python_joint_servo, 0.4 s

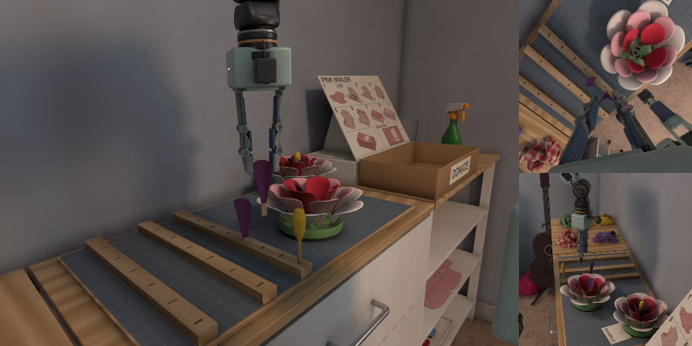R joints -13 27 -22 112 14 44 14, 478 -37 987, 0 0 -100, -51 -86 0, 33. Torso joints 415. Base. Camera 75 369 1108, 69 -68 -25, -71 -70 -3
arm.servo_j([-0.231, 0.474, -0.382, 1.946, 0.248, 0.767, 0.246])
arm.gripper.move(0.033)
torso.move(0.415)
base.move(0.000, 0.000, 0.000)

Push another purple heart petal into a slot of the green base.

arm.servo_j([-0.355, 0.465, -0.596, 1.927, 0.322, 0.851, 0.810])
arm.gripper.move(0.032)
